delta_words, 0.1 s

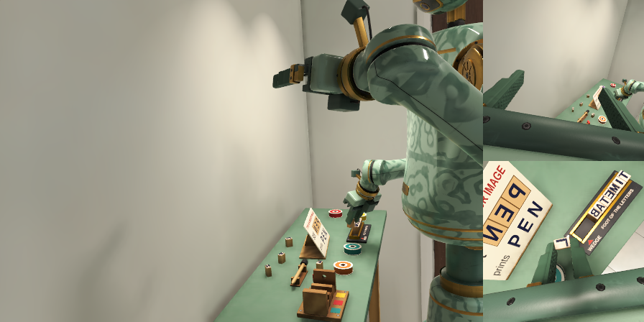R 336 463 1347, -25 85 47, 89 1 46, 21. L 115 4 683, -33 7 94, 93 20 32, 110. Base. Camera 553, -1 17 99, 100 9 0

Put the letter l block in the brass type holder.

R right 2 away 9 cw 9 close 21 L right 0 B500500500
